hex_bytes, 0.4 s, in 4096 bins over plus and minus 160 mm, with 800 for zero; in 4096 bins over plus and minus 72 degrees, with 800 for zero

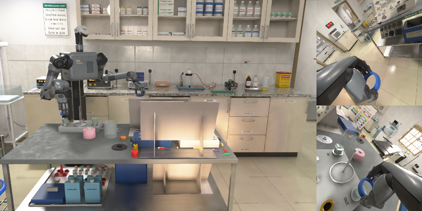R -677 517 1859, 0 100 -1, 51 0 -86, 50, tips 17 12 123, 26 78 125, 6 78 124, -14 43 56. L -187 543 2668, 0 100 1, -83 -1 56, 50, tips 17 -13 123, 27 -80 125, 6 -79 124, -14 -43 56. Base. Camera 656, 0 24 97, 100 -2 0

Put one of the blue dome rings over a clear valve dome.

7F08008958007FC843A1D800800800800800800800800800800800800800800800800800800A3A800800800800800800800800800800800800800800800
